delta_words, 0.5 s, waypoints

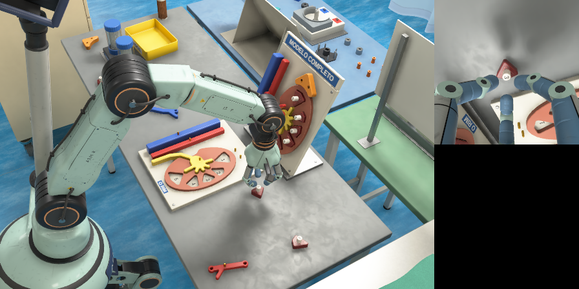R 122 1036 841, 0 100 1, -93 0 37, 22, tips 0 -20 146, 17 10 145, -15 9 145. Base. Camera 1104, 0 73 68, 100 0 0

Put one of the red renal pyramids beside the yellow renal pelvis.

R right 2 down 7 near 1 tipaway 0 close 2t500499501i501501502m498502502 B500500500
